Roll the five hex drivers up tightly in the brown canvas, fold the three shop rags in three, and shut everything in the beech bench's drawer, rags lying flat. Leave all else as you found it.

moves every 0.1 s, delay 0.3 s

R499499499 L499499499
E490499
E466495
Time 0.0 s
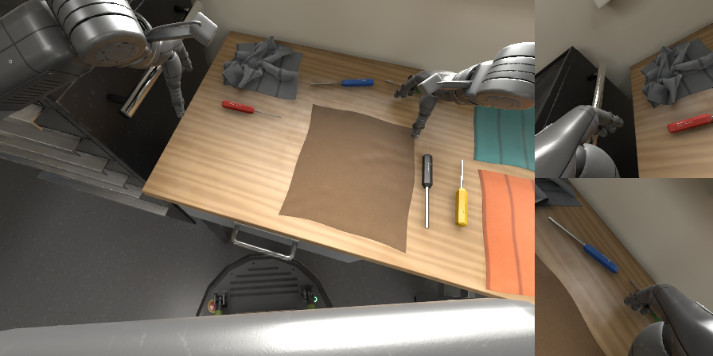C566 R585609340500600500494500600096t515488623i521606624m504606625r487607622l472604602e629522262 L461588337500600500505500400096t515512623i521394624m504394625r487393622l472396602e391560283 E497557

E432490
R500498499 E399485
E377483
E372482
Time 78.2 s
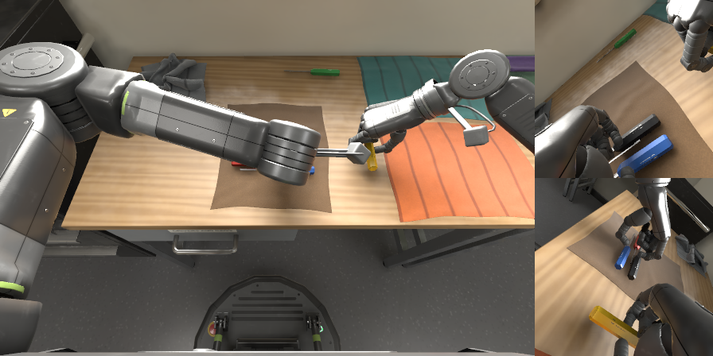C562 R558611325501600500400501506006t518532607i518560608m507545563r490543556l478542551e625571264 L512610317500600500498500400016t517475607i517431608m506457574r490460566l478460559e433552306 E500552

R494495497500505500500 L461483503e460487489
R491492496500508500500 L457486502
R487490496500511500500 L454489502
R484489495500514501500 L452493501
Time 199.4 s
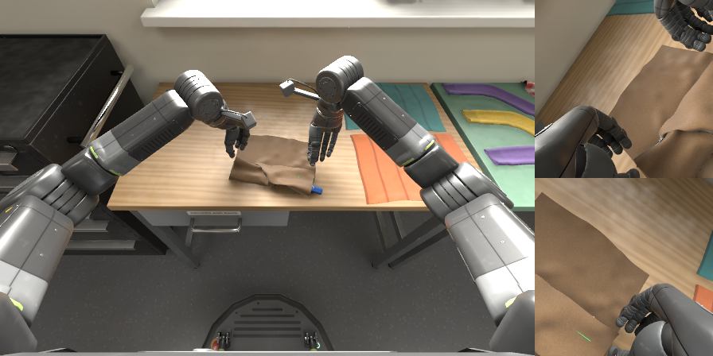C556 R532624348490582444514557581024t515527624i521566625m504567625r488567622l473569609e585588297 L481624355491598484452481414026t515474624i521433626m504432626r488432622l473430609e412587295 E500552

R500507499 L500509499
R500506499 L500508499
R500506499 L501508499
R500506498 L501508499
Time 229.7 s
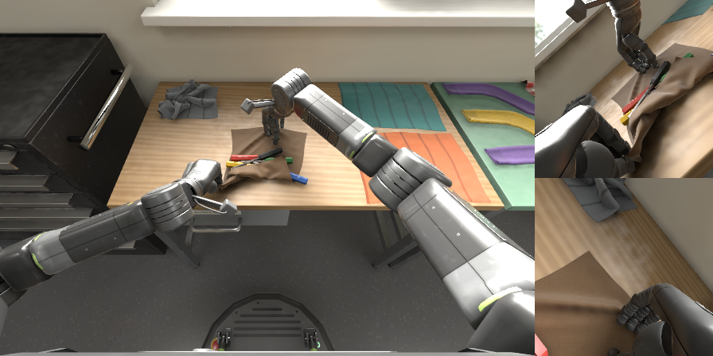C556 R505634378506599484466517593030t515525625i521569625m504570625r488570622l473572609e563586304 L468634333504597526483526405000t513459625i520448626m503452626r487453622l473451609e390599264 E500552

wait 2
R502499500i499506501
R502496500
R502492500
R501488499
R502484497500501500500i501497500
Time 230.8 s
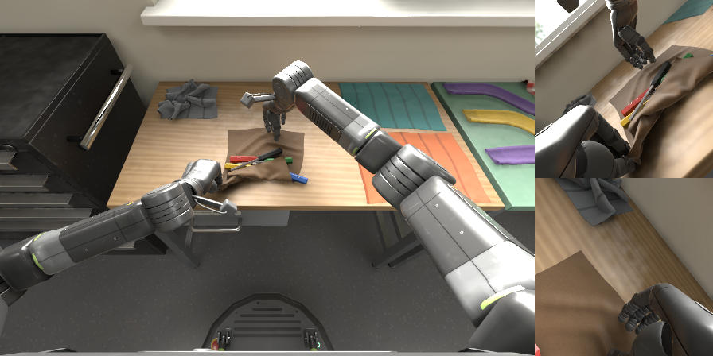C556 R507628377506598483467518593031t515525625i521572626m504569625r488570622l473572609e564584304 L468634332504597526483526405000t513459625i520448626m503452626r487453622l473451609e390599264 E500552

R514486479495505499500e516497498
R514486478495505498500e516497498
R514486477495505498500e515498498
R514486477494505499500
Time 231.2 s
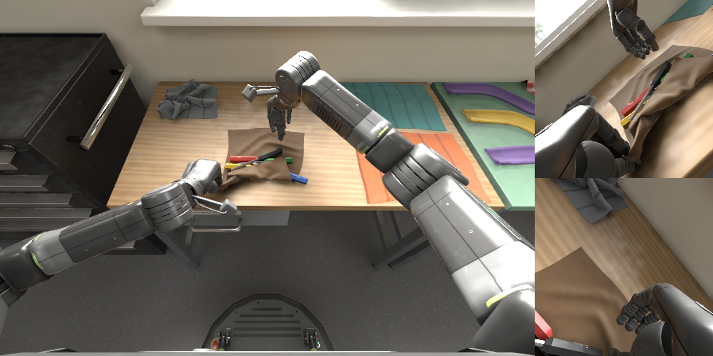C556 R510623371507597479472522593030t515525625i521570625m504569625r488570622l473572609e568584304 L468634332504597526483526405000t513459625i520448626m503452626r487453622l473451609e390599264 E500552

R514486479494505499500
R512488481495504499500
R510490484496504499500
R507493488
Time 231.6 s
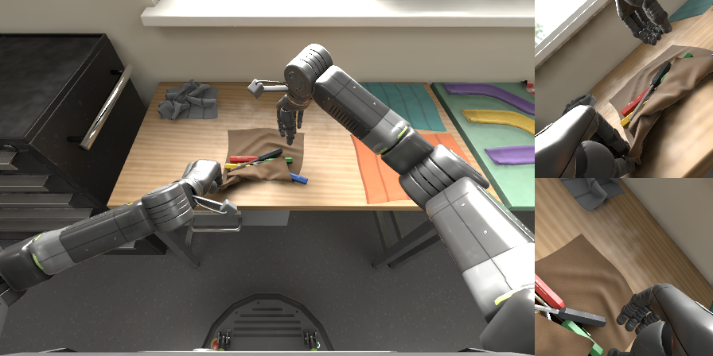C556 R516617360507595470481531593030t515525625i521570625m504569625r488570622l473572609e576584302 L468634333504597526483526405000t513459625i520448626m503452626r487453622l473451609e390599264 E500552

R504495492498501500500
R502497496
hold
hold
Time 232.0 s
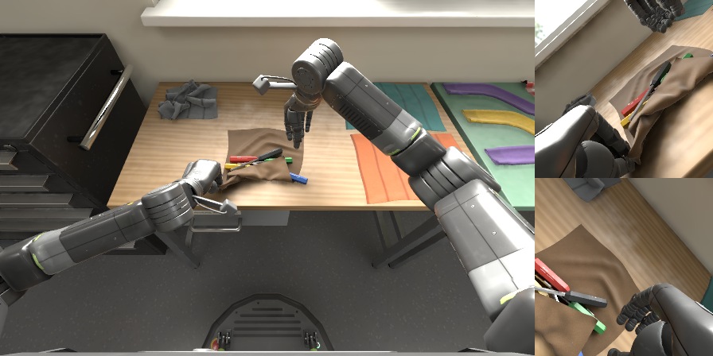C556 R519614356506594467484534593030t515525625i521570625m504569625r488570622l473572609e579584302 L468634333504597526483526405000t513459625i520448626m503452626r487453622l473451609e389599264 E500552

L500497498
L500494497501500499500
L499490496502500498500
L498487495502501497500
L497483493503501496500
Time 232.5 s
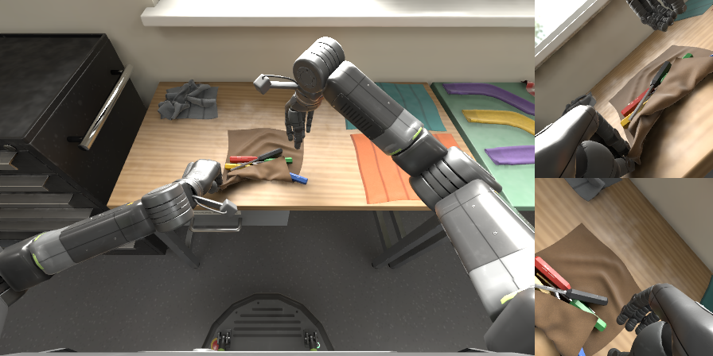C556 R520614355506594466484535592030t515525625i521570625m504569625r488570622l473572609e579584302 L468634332504597526483526405000t513459625i520448626m503452626r487453622l473451609e389599264 E500552

L497482492503501495500
L498484491504501495500
L498487489504501495500
L499493487505501496500
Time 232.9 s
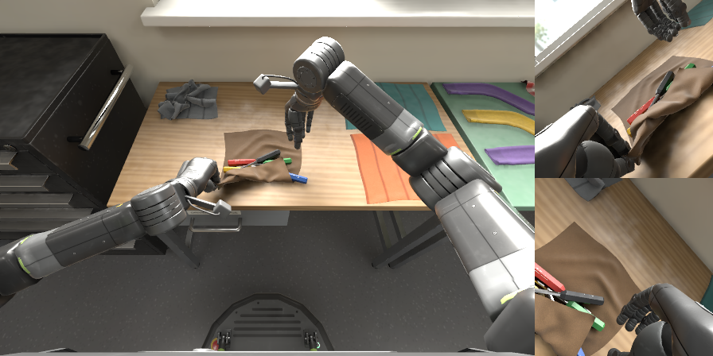C556 R519614355506594466484535592030t515525625i521570625m504569625r488570622l473572609e579584302 L467629331509595529483530406000t513459625i520448626m503452626r487453622l473451609e387597262 E500552

L500498486506501496500
L501503484507502496500
L501506484507502497500
L502508485507501497500
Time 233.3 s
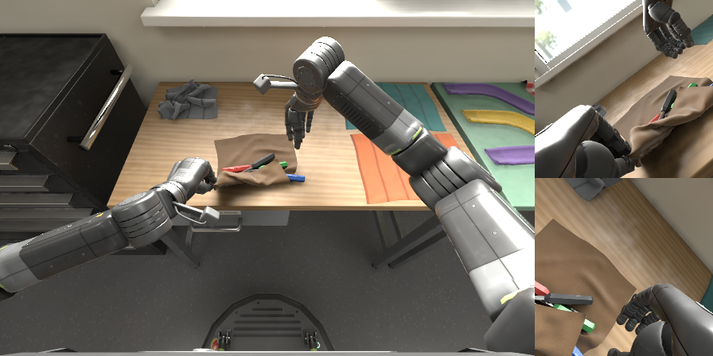C556 R519614355506594466484535592030t515525625i521570625m504569625r488570622l473572609e579584302 L467624327516593534484537408000t513459625i520448626m503452626r487453622l473451609e382594256 E500552

L503509487507500497500
L502511490506500498500e500505485
L502512491506501499500e501505487
L502511493506500499500e502506488
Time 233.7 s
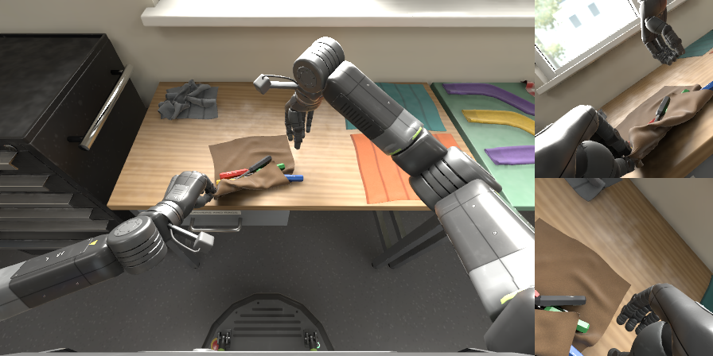C556 R520614355506594466484535592030t515525625i521570625m504569625r488570622l473572609e579584302 L467627320522587544484548413000t513459625i520448626m503452626r487453622l473451609e380596245 E500552

L503510494505500499500
L502506496503500499500
L502504497502500500500
L501501498
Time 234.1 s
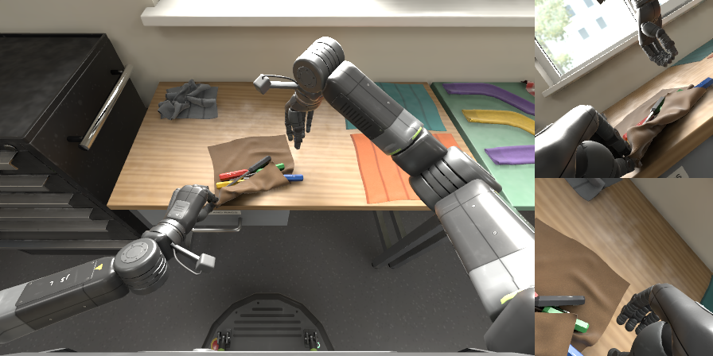C556 R519614355506594466484535592030t515525625i521570625m504569625r488570622l473572609e579583302 L468631318523583551486555418000t513459625i520448626m503452626r487453622l473451609e381599241 E500552

hold
hold
hold
hold
